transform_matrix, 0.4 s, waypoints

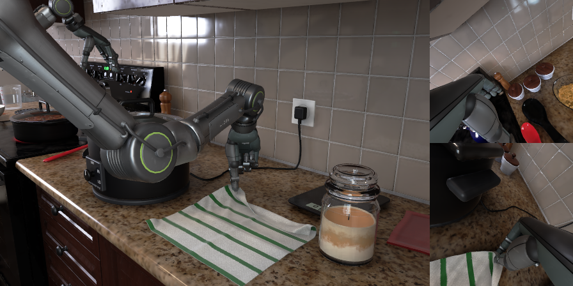R 712 -194 38, -19 -19 -96, 68 68 -27, 0, tips 18 46 149, 19 63 150, 8 53 75, -12 51 66, -26 49 61. L 688 496 307, 0 0 -100, -100 0 0, 114, tips 18 13 147, 25 -124 148, 5 -124 149, -15 -125 145, -33 -123 122. Camera 37 -846 403, 66 71 -26, 73 -68 0
right matrix: -0.711 0.676 -0.193 0.712 0.703 0.684 -0.194 -0.194 0.000 -0.274 -0.962 0.038; gripper: 0.000; thumb: 0.018 0.046 0.149; index: 0.019 0.063 0.150; middle: 0.008 0.053 0.075; ring: -0.012 0.051 0.066; little: -0.026 0.049 0.061
left matrix: 0.000 -1.000 -0.002 0.688 -1.000 0.000 -0.001 0.496 0.001 0.002 -1.000 0.307; gripper: 0.114; thumb: 0.018 0.013 0.147; index: 0.025 -0.124 0.148; middle: 0.005 -0.124 0.149; ring: -0.015 -0.125 0.145; little: -0.033 -0.123 0.122

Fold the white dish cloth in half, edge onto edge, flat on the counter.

right matrix: -0.711 0.676 -0.193 0.712 0.703 0.684 -0.194 -0.194 0.001 -0.273 -0.962 0.038; gripper: 0.017; thumb: 0.018 0.032 0.148; index: 0.017 0.082 0.150; middle: 0.007 0.053 0.085; ring: -0.012 0.049 0.073; little: -0.025 0.047 0.070
left matrix: -0.001 -1.000 -0.001 0.689 -1.000 0.001 0.000 0.496 0.000 0.001 -1.000 0.307
